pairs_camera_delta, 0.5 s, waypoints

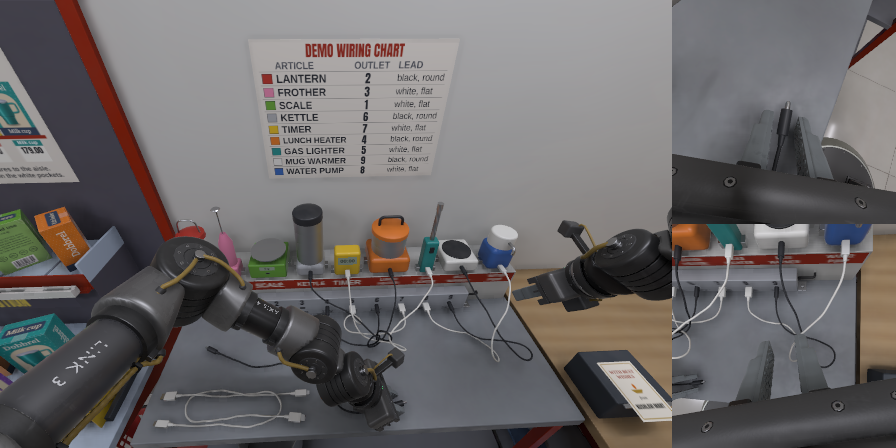R 383 138 571, -15 40 90, 96 -17 23, 23. L 128 388 618, 56 58 60, 25 56 -79, 23. Base. Head -3 36. Camera 694, 0 -81 -59

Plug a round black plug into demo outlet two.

R: position x=-1 y=+0 z=-1 | L: position x=+0 y=+0 z=+0 grip=-23 | base forward=+0 left=+0 turn_left=+0.0
